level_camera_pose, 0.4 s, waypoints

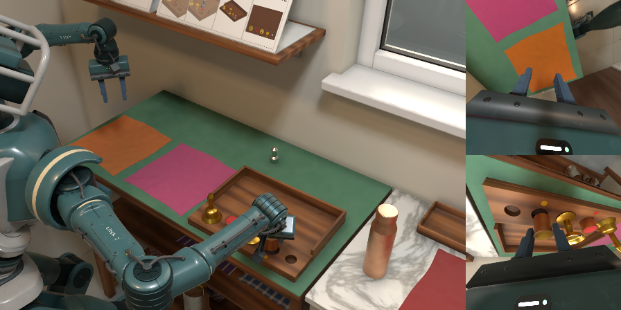R 79 914 881, 8 87 49, -99 0 15, 37. L -367 773 1328, 0 100 0, -97 1 -22, 44. Base. Camera 983, -1 60 80, 100 2 0
R520729470508587549401500515037 L408693582500600500403501478044 B500500500

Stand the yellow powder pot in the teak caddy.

R520729470508587549401501515026
